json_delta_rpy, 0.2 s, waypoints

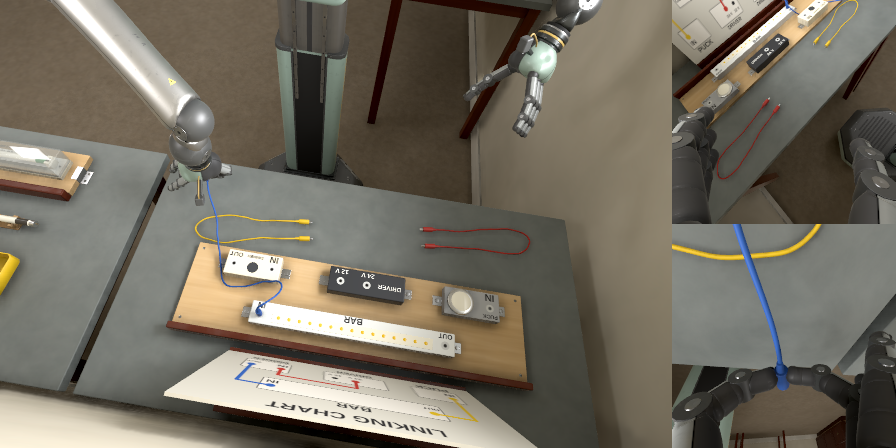R 455 -164 927, -30 -20 -93, 34 -94 9, 6, tips 0 -15 129, 23 86 142, 0 9 131, -23 79 145. L 300 483 1147, 56 -39 -73, -74 -64 -23, 126, tips 0 76 145, 23 -74 147, 0 -74 147, -23 -74 147. Base. Camera 937 195 1722, -46 -2 -89, -16 99 6

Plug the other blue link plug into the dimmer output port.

{"right": {"position": {"x": 4.0, "y": 8.3, "z": 16.2}, "rotation": {"roll": 1.1, "pitch": -6.1, "yaw": -17.5}, "grip": 0.00, "thumb": {"thumb_x": 0.0, "thumb_y": 10.4, "thumb_z": -6.2}, "index": {"index_x": 0.0, "index_y": 3.5, "index_z": -2.6}, "middle": {"middle_x": 0.0, "middle_y": -17.9, "middle_z": -11.4}, "ring": {"ring_x": 0.0, "ring_y": -0.9, "ring_z": 0.0}}, "left": {"position": {"x": -0.1, "y": -0.3, "z": 0.1}}, "base": {"forward": 0.0, "left": -0.1, "turn_left": 0.0}}
